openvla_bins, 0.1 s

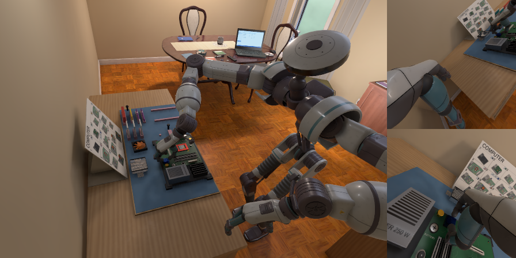R -156 172 1204, -8 78 63, -95 13 -29, 12, tips 23 35 134, 26 79 136, 9 55 80. L 193 340 744, -8 78 62, 100 7 4, 119, tips 22 14 152, 30 -130 154, 6 -130 154. Base. Camera 949, 9 -77 -63

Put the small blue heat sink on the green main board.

128 129 130 128 128 128 0 128 128 128 128 128 128 128 128 128 128 128 128 128 128 128 255 128 128 128 128 128 128 128 128 128 128 128 128
